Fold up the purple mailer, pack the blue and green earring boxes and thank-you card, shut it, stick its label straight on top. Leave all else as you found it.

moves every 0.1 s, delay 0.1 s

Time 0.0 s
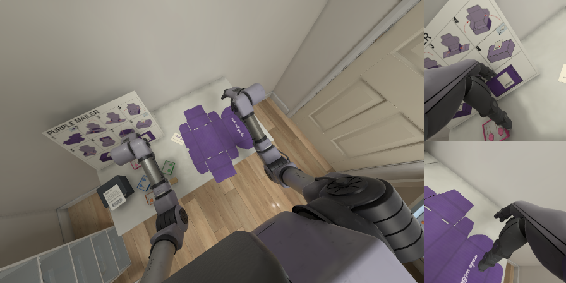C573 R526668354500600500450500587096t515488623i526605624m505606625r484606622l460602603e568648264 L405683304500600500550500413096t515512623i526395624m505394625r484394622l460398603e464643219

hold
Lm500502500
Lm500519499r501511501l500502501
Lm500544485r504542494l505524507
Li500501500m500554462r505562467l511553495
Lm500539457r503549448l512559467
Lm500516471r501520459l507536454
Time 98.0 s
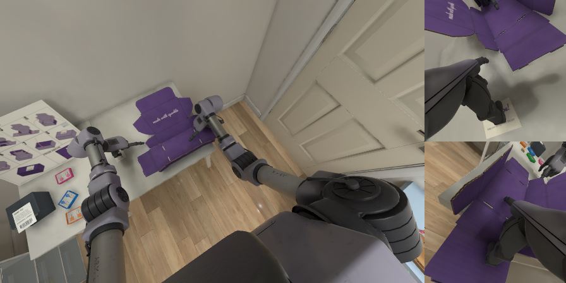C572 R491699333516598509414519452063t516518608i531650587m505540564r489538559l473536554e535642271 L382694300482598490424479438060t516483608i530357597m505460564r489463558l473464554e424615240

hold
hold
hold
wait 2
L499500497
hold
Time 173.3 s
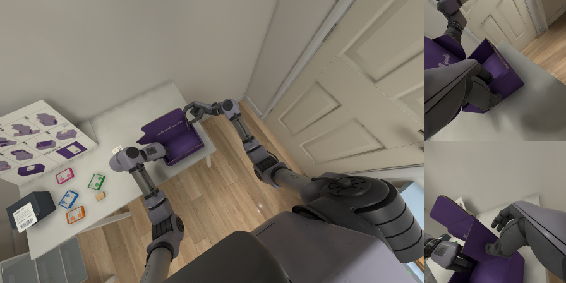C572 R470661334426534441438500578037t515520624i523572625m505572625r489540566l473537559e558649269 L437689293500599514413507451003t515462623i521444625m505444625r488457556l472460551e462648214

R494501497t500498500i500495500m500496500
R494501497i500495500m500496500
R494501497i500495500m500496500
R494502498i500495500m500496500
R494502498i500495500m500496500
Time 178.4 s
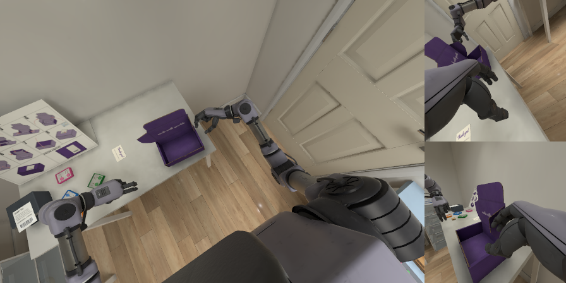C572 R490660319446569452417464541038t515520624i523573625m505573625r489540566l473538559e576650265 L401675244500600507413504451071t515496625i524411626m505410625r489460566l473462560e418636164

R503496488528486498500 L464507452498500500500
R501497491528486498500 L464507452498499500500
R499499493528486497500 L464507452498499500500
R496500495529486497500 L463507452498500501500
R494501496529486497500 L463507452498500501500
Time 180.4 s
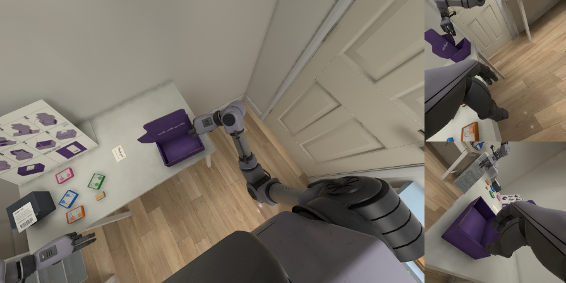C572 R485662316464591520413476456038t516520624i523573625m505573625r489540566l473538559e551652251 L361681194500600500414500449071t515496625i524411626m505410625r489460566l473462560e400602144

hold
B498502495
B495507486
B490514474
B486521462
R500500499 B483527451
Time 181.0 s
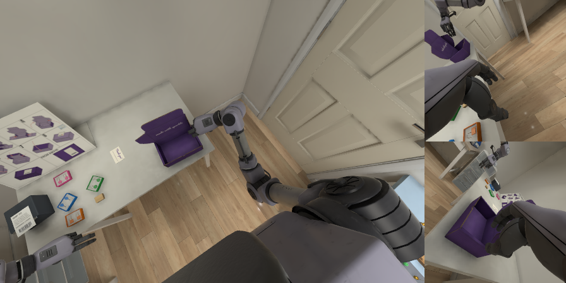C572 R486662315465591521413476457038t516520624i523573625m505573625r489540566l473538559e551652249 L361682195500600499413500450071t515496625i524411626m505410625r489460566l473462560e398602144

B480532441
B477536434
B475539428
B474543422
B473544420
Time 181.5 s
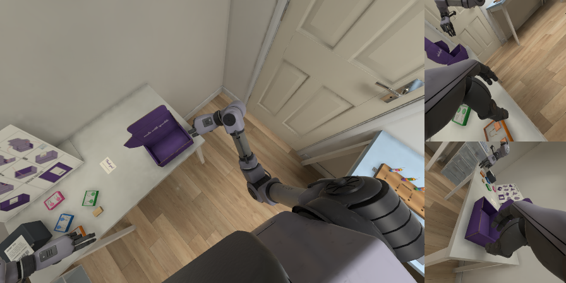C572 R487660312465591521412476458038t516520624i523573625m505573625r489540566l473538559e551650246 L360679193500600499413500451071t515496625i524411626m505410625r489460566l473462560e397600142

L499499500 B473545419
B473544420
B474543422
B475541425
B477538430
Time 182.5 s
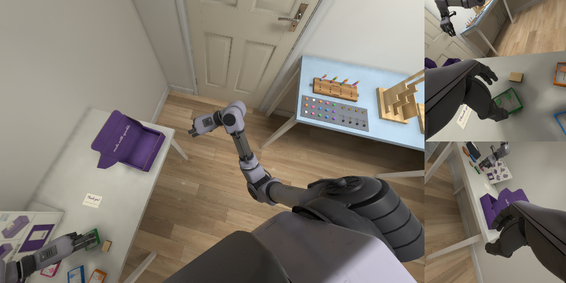C572 R483661314464591520413476457038t516520624i523573625m505573625r489540566l473538559e549651249 L359680192500600499414499449071t515496625i524411626m505410625r489460566l473462560e397600142

B496506489
hold
hold
hold
hold
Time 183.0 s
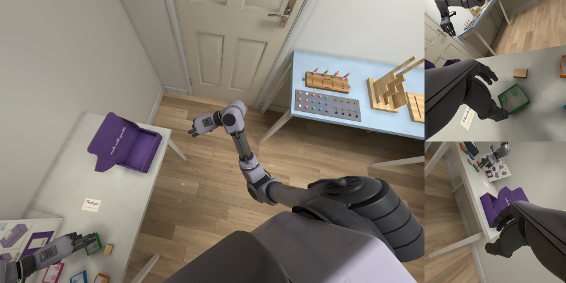C571 R484658318465591521413476457038t516520624i523573625m505573625r489540566l473538559e548648253 L359677197500600499414500450071t515496625i524411626m505410625r489460566l473462560e397597146

hold
hold
L501507494500499500500
L501515489500498500500
L501520489
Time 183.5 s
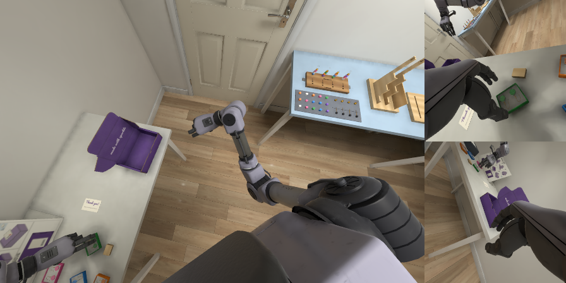C571 R483658318465591521413476457038t516520624i523573625m505573625r489540566l473538559e548648253 L359679195500600499414499449071t515496625i524411626m505410625r489460566l473462560e397597146

L501520493501499500500
L500517497
L500515498
L500512500
L500508500
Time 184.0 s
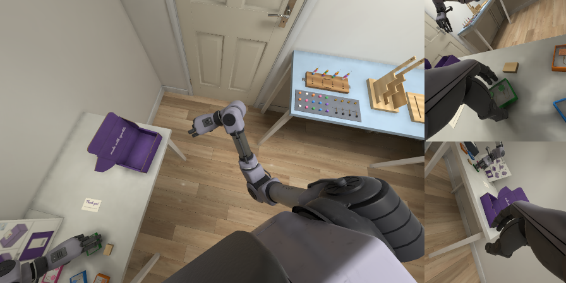C571 R484658318465591521413476457038t516520624i523573625m505573625r489540566l473538559e548648253 L359688193500600500415500448071t515496625i524411626m505410625r489460566l473462560e400605148

L500504500
hold
hold
Lt500497500i500502500m500504500
Lt500494500i500505500m500507500
Lt500491500i499508500m500510500
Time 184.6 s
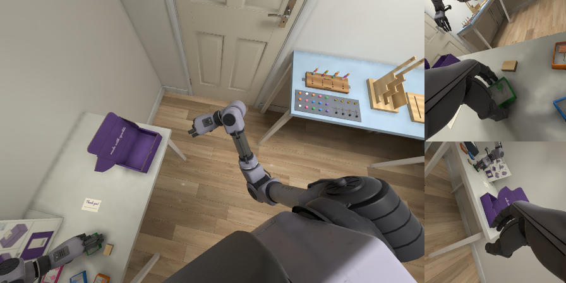C571 R484658318465591521413476457038t516520624i523573625m505573625r489540566l473538559e548648253 L359689193500600500415500448068t515495625i524412626m505413625r489460566l473462560e400607149

Lt500489500i499510500m500510500
Lt500490500i499510500m500505500
Lt500502500i500504500m500499500
Lt501497499i500501499m500502499
Lt501491499i500502499m500505499r500500497l500500498
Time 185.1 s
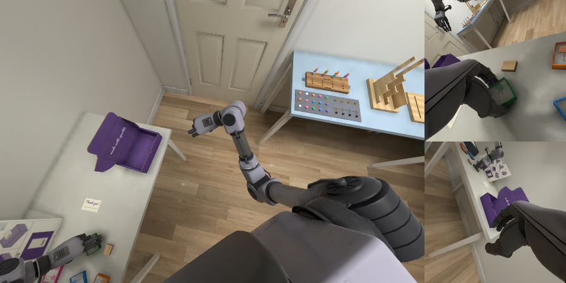C571 R484658318465591521413476457038t516520624i523573625m505573625r489540566l473538559e548648253 L359689193500600500415500448054t514489625i523421626m505420626r489460566l473462560e400607149

Lt501486498i500504499m500507498
Lt501487499i500505500m500506499r500500497l500500497
Lt501487499i499507500m500508499r500500497
Lr500500497l500500498
Lr500500497l500500498
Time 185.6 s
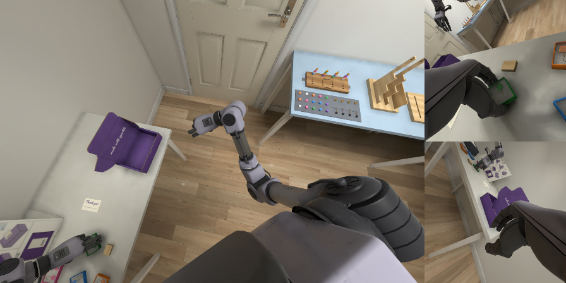C571 R484658318465591521413476457038t516520624i523573625m505573625r489540566l473538559e548648253 L359689193500600500415500448051t515487624i523421626m505421625r489460561l473462556e400607149

Lr500499497l500500498
hold
L500497500t501486498r500499498l500499498
L500490501
L502484505500499500500
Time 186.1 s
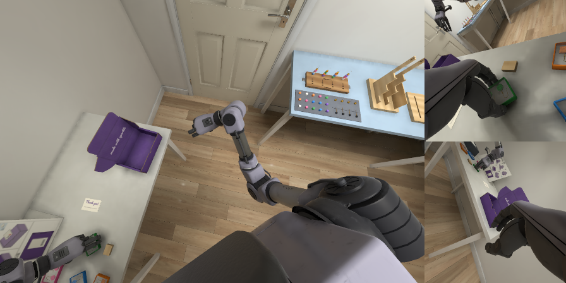C571 R484658318465591521413476457038t516520624i523573625m505573625r489540566l473538559e548648253 L359689193500600500415500448051t515487624i523421626m505421625r488459557l473462553e400606149

L507480514500497500500r500499499l500499498
L515480527500494500500
L523481540500492500500
L526484548500490499500
L527486551501490499500
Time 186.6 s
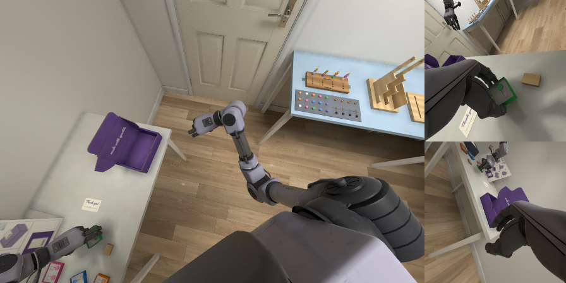C571 R484658318465591521413476457038t516520624i523573625m505573625r489540566l473538559e548648253 L367679206499600499420499440051t515487624i523421626m505421625r488458556l472461551e398597144

L526487551501490500500
L525488553501490500500
L524489554501490500500
L524490553501490500500
L523491553500490500500
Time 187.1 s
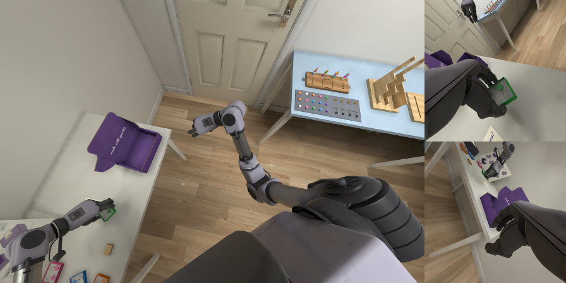C571 R484658318465591521413476457038t516520624i523573625m505573625r489540566l473538559e548648253 L380672233500600500432500427051t515487624i523421626m505421625r488458556l472461551e402608148

L522492553500490500500
L522493555500490500500t500487499r500499499l500499500
L522494556500490500500
L520495555500491500500
L519496555500491500500
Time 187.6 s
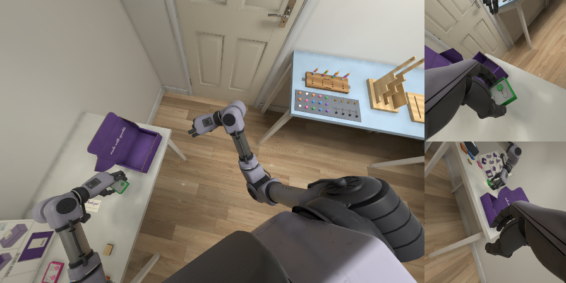C571 R484658318465591521413476457038t516520624i523573625m505573625r489540566l473538559e548648253 L392669261500600500446500416051t514487624i523421626m505421625r488457556l472460551e416633172

L519497556500490500500
L519498556500491501500
L518499555500491501500
L518499556501491501500
L515500551501492501500
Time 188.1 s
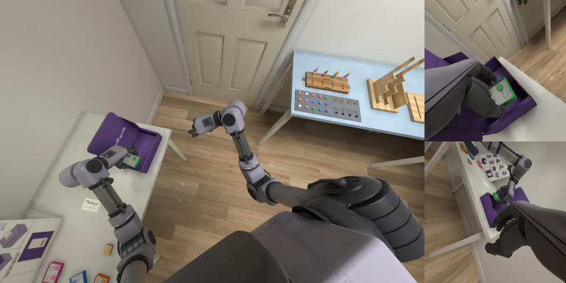C571 R484658318465591521413476457038t516520624i523573625m505573625r489540566l473538559e548648253 L402667290501600500461500408051t514487624i523421626m505421625r488457555l472460551e436641206

L512501543500493501500
L509501534500494501500
L508500527500496501500
L505500517500498500500
L502501508501499500500
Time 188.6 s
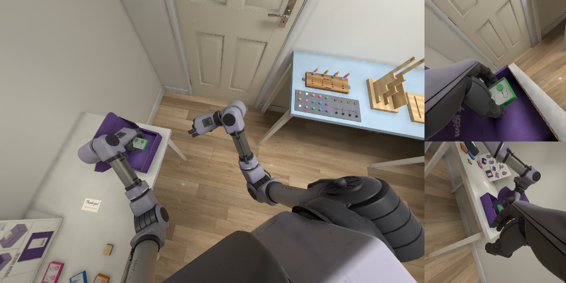C571 R484658318465591521413476457038t516520624i523573625m505573625r489540566l473538559e548648253 L408667309500600499471499404051t514487624i523421626m505421625r488457555l472460551e446637226

hold
hold
hold
L499510500
L498521500
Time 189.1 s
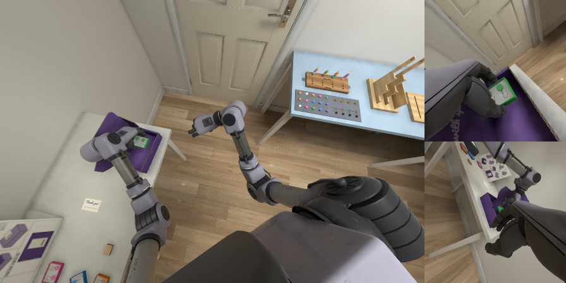C571 R484658318465591521413476457038t516520624i523573625m505573625r489540566l473538559e548648253 L408668311500600501472500404051t514487624i523421626m505421625r488457555l472460551e447637227

L499530499
L499532500500499500500
L500529500
L500523499
L500518499
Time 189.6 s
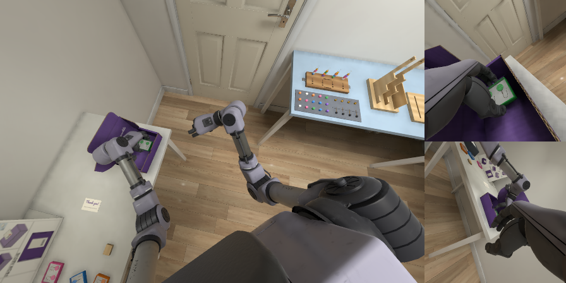C571 R484658318465591521413476457038t516520624i523573625m505573625r489540566l473538559e548648253 L408683311500600500472500404051t514487624i523421626m505421625r488457555l472460551e447638225

L500514500t502486499
L500510500
L500507500
hold
hold
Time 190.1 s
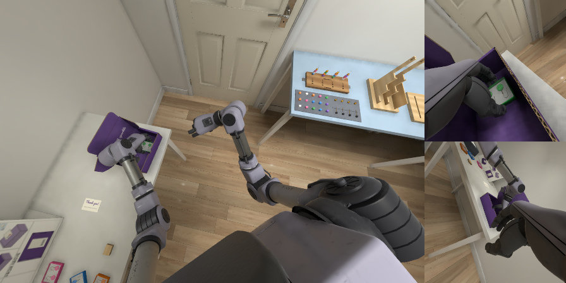C571 R484658318465591521413476457038t516520624i523573625m505573625r489540566l473538559e548648253 L408689310500600500472500404051t515487625i523421626m505421625r488457555l472460551e447638225

hold
Lt501490499i500505499m500506498
Lt500497500i500502500m500502500
Lt500501500i500499500m500499500
hold
Li500499500m500499500
Lt500501500i500499500m500499500
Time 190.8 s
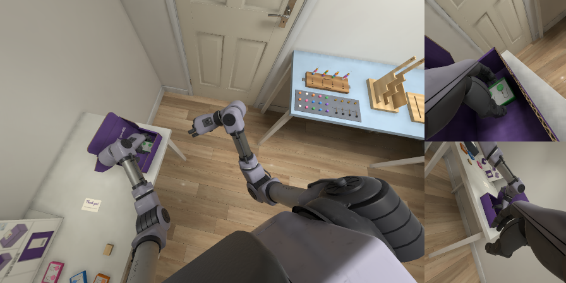C571 R484658318465591521413476457038t516520624i523573625m505573625r489540566l473538559e548648253 L408689310500600500472500404055t515489625i524419626m505420626r488457555l472460551e447638225

Lt500503500i500497500m500497500
Lt500507500i501493500m500493500r500501503l500501502
Lt500507500i501492500m500491500r500503506l500501504
Lt500504500m500494500r500503507l500501504
Lr500501506l500501504
Lr500500504l500501504
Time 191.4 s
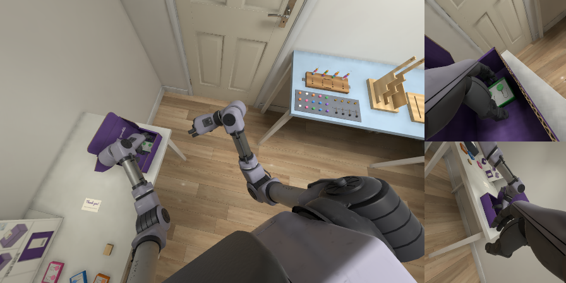C571 R484658318465591521413476457038t516520624i523573625m505573625r489540566l473538559e548648253 L408689310500600500472500404071t515496625i524411626m505411626r489460562l473461555e447638225

Lr500500503l500501503
Ll500501502
hold
L500494500
L500485500
L500472501
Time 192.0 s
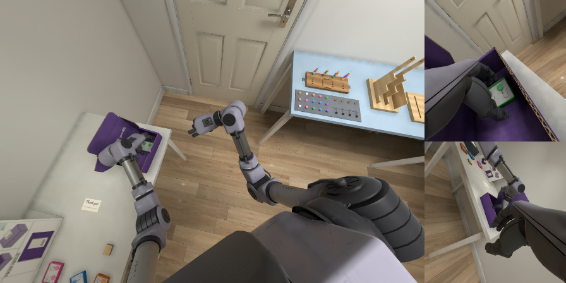C571 R484658318465591521413476457038t516520624i523573625m505573625r489540566l473538559e548648253 L408688310500600500472500404071t515496625i524411626m505411626r489460566l473462559e447638224

L499464498500501500500
L495463485500503500500
L491468469499505500500
L486478453499507499500
L483488445500509499500
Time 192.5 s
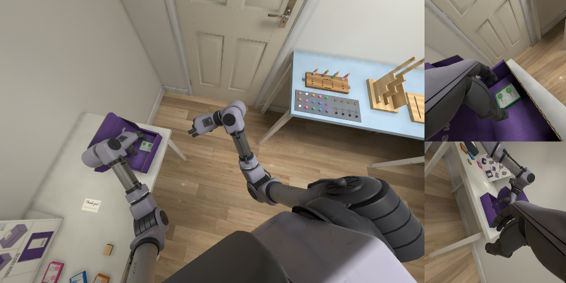C571 R484658318465591521413476457038t516520624i523573625m505573625r489540566l473538559e548648253 L406671304499600500469500405071t515496625i524411626m505411626r489460566l473462559e445639221

L482494441500510499500
L483496441499510499500
L482497441499510499500
L481499441500509499500
L480500439500510499500
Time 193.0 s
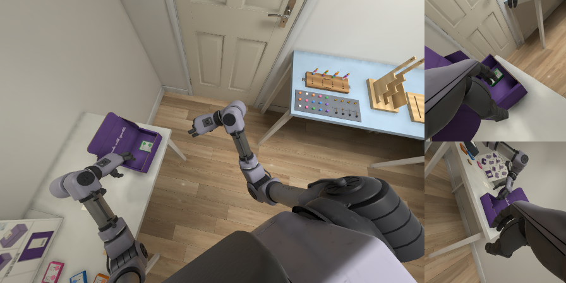C571 R484658318465591521413476457038t516520624i523573625m505573625r489540566l473538559e548648253 L397667275500600500454500411071t515496625i524411626m505411626r489460566l473462559e428640192

L480501440500510499500
L480502442500509499500
L480504441500509499500
L480505441500510500500
L480505443500510500500
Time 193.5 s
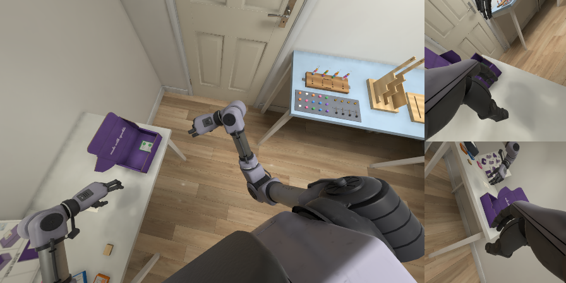C571 R484658318464591520413476457038t516520624i523573625m505573625r489540566l473538559e548648253 L386667244500600500439500421071t515496625i524411626m505411626r489460566l473462559e406618155

L480506442500510499500
L479506442500509499500
L480507443500509500500
L480507444499509500500
L480507444499510500500
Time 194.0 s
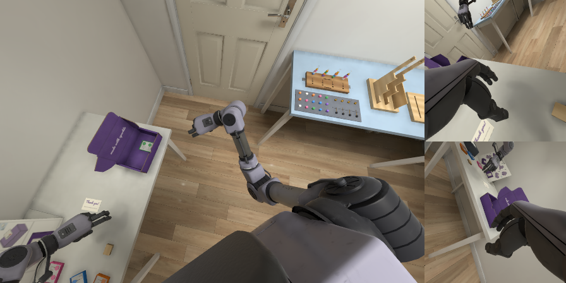C571 R484658318464591521413476457038t516520624i523573625m505573625r489540566l473538559e548648253 L375671214500600501426501433071t515496625i524411626m505411626r489460566l473462559e393581143

L480507443500510500500
L480507443500510499500
L480507442499510499500
L482507443499510500500
L481506445499509500500
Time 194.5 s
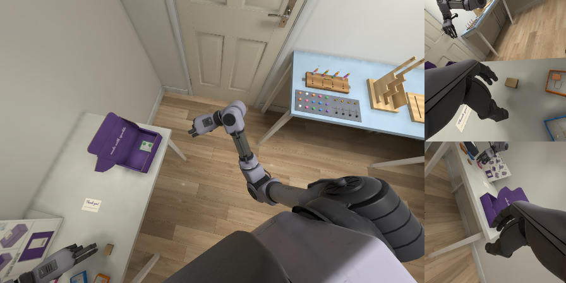C571 R484658318464591521413476457038t516520624i523573625m505573625r489540566l473538559e548648253 L364675185500600501416500446071t515496625i524411626m505411626r489460566l473462559e390570145

L483506451499508500500
L487506459500507500500
L490505469499506500500
L492503477499504500500
L497502488
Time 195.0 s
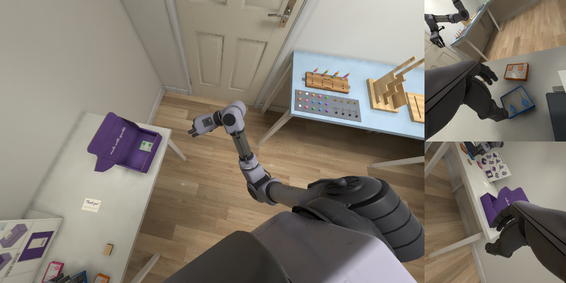C571 R484658318465591521413476457038t516520624i523573625m505573625r489540566l473538559e548648253 L355677161500600501409500458071t515496625i524411626m505411626r489460566l473462559e394582141

hold
hold
hold
L499508497500501500500
L499516495
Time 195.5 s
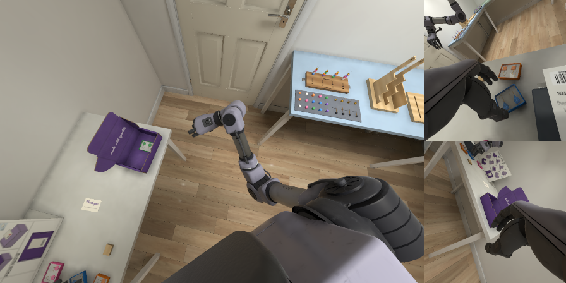C571 R484658318465591521413476457038t516520624i523573625m505573625r489540566l473538559e548648253 L354678158500600500408500460071t515496625i524411626m505411626r489460566l473462559e395584141

L500520497500501499500
L500519498
L499516500
L500513499
L500510500
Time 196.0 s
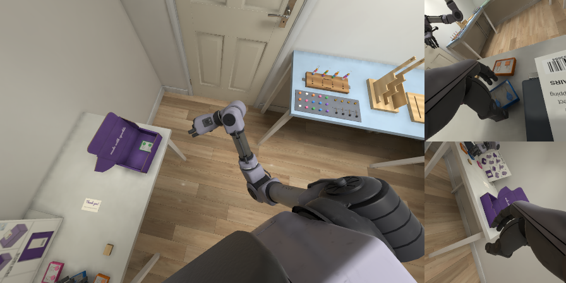C571 R484658318465591521413476457038t516520624i523573625m505573625r489540566l473538559e548648253 L354686156501600500408501461071t515496625i524411626m505411626r489460566l473462559e398598145

L500507500
hold
L500501500
hold
hold
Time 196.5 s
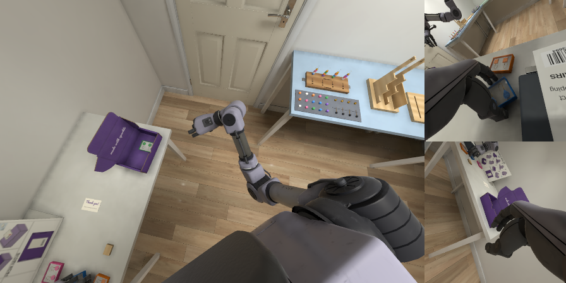C571 R484658318465591521413476457038t516520624i523573625m505573625r489540566l473538559e548648253 L354689157500600500408500461071t515496625i524411626m505411626r489460566l473462559e399602147

Lt500499500m500502500
Lt500496500i500504500m500505500
Lt500492500i499507500m500508500
Lt500490500i499510500m500510500
Lt500489500i499510500m500510500
Lt500491500i500504500m500505500
Lt500499499i500500499m500501499
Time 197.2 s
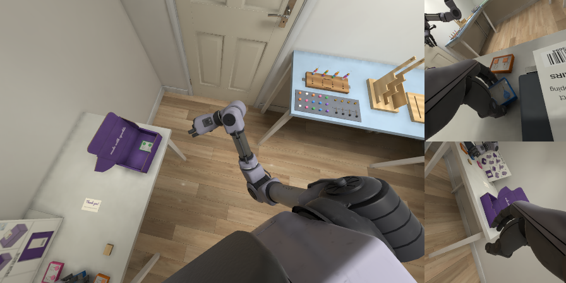C571 R484658318465591521413476457038t516520624i523573625m505573625r489540566l473538559e548648253 L354689157500600500408500461053t515488625i523421626m505421626r489460566l473462559e399602147

Lt501494499i500502499m500503498r500500498l500500499
Lt501489499i500505499m500506498r500500497l500500497
Lt501487499i500506500r500500497
Lt501486499i499507500m500508499r500500497l500500498
Lr500500497l500500498
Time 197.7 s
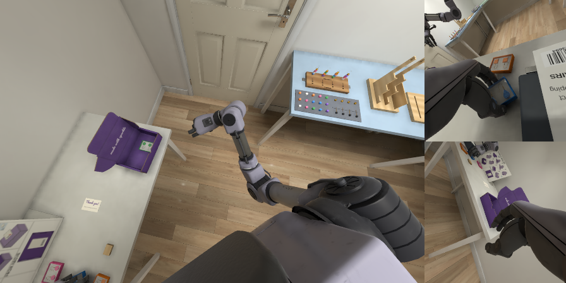C571 R484658318465591521413476457038t516520624i523573625m505573625r489540566l473538559e548648253 L354689157500600500408500461051t515487624i523421625m505421625r489460563l473462556e399602147

Lr500500497l500500498
Lr500500497l500500498
hold
L500499500r500499498l500499498
L500494500
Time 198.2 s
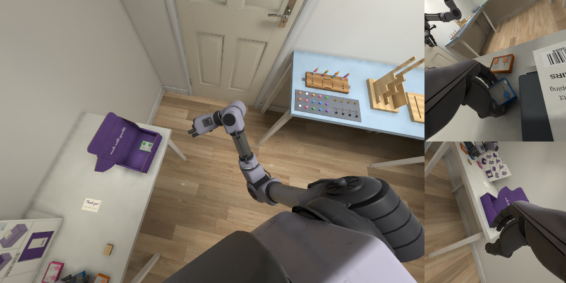C571 R484658318465591521413476457038t516520624i523573625m505573625r489540566l473538559e548648253 L354689157500600500408500461051t515487624i523421626m505422625r489460558l473462554e399602147

L500487502500499500500
L503483511500497500500r500499499l500499499
L508483524500495500500
L515486540500493500500
L519489551500491500500r500499499l500499499
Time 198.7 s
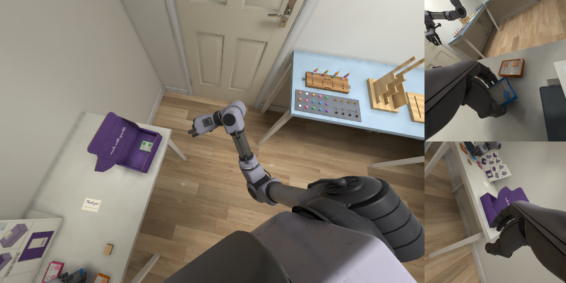C571 R484658318465591521413476457038t516520624i523573625m505573625r489540566l473538559e548648253 L356683163500600499410500457051t515487624i523421626m505422625r488458557l472461552e397592142

L521492556500489499500
L521491558501489499500
L519491557501489500500
L518491556501489500500
L519491558501489500500
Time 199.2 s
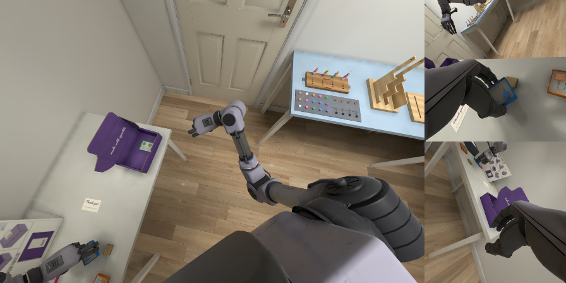C571 R483658318465591521413476457038t516520624i523573625m505573625r489540566l473538559e548648253 L367678192500600498420499441051t515487624i523421626m505422625r488457556l472460551e393578142

L518491558501489500500
L517491557501489500500
L518491557501489500500
L518492558501489500500
L519492559501489501500
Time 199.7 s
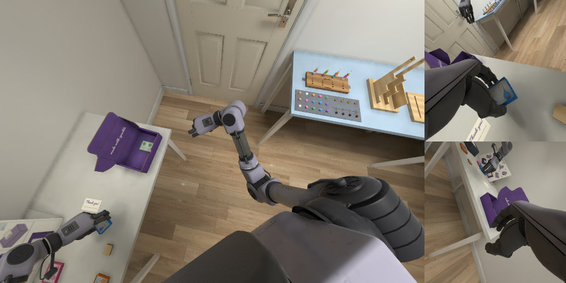C571 R483658318465591521413476457038t516520624i523573625m505573625r489540566l473538559e548648253 L377673221501600499432500426051t515487624i523421626m505422625r488457556l472460551e397591142

L518493557501490501500
L518493557500489500500
L519494558500489500500
L520495556500490501500
L520495557501490501500
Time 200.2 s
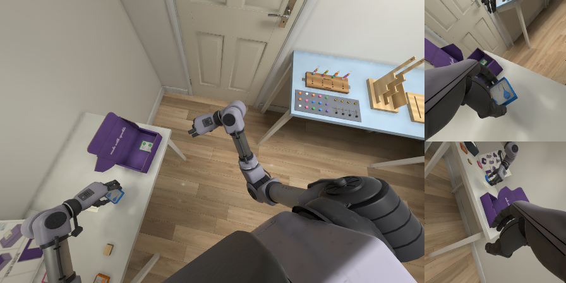C571 R484658318465591521413476457038t516520624i523573625m505573625r489540566l473538559e548648253 L387670251501600499448500415051t515487624i523421626m505422625r488457556l472460551e410624159

L520496556501490500500
L520497556500490500500
L521498555500490501500
L519498548500491501500
L516500539500493501500
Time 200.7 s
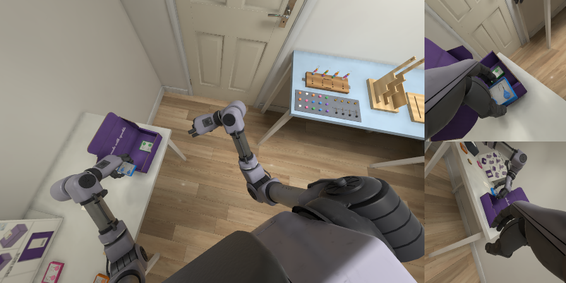C571 R484658318465591521413476457038t516520624i523573625m505573625r489540566l473538559e548648253 L398668280501600500464500407051t515487624i523421626m505422625r488457556l472460551e430641193

L511501529500495501500
L508501521500496501500
L505500512t500486498
hold
hold
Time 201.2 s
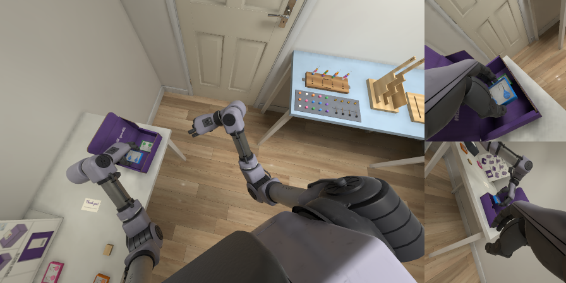C571 R484658318465591521413476457038t516520624i523573625m505573625r489540566l473538559e548648253 L403668292500600499471500404051t515487624i523421626m505421625r488457556l472460551e441642210

hold
hold
hold
L500510500
L500521501
L501530501
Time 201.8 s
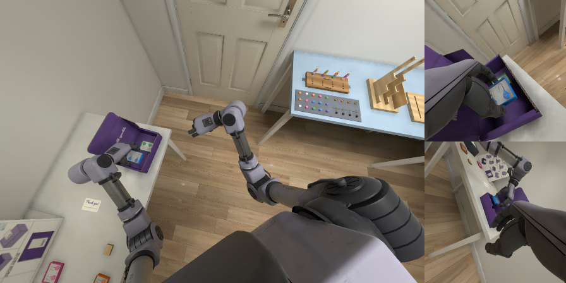C571 R484658318465591521413476457038t516520624i523573625m505573625r489540566l473538559e548648253 L403670292500600500471500404051t514487624i523421626m505421625r488457556l472460551e441642209

L501533501
L500529500
L500523499
L500517500
L500514500
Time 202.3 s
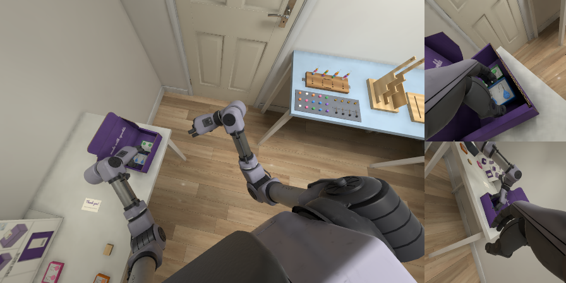C571 R484658318465591521413476457038t516520624i523573625m505573625r489540566l473538559e548648253 L403685292500600499471499404051t514487624i523421626m505421625r488457556l472460551e444643208

L500510500
L500507500
hold
L500504499
Lt502487499
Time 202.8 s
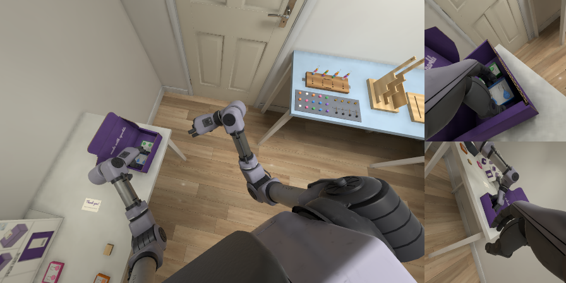C571 R483658318465591521413476457038t516520624i523573625m505573625r489540566l473538559e548648253 L403688292500600501471501404051t514487624i523421626m505422625r488457556l472460551e444644208

hold
Lt501490499i500504499m500505499
Lt500496500i500501500m500502500
Lt499500500i500499500m500499500
Lt499500500
